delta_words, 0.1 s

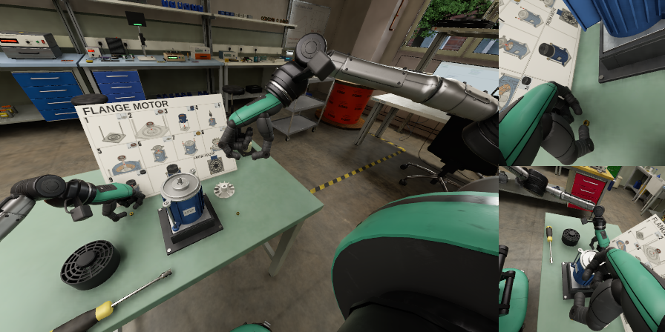R 9 214 279, 2 96 -28, -100 0 -6, 11, tips 17 28 106, 18 65 108, 6 44 74, -10 40 66, -22 39 60. L -344 480 318, 0 100 1, -52 0 -85, 9, tips 18 -30 106, 18 -64 108, 7 -44 74, -10 -40 66, -22 -39 59. Base. Head -33 32. Camera 491, 5 63 77, 100 -8 0

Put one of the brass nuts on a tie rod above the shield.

R right 0 open 1t500500500i500500500m500500500r500500500l500500500 L down 10 away 1 ccw 1 close 1t500500500i500500500r500500500l501499500 B500500500
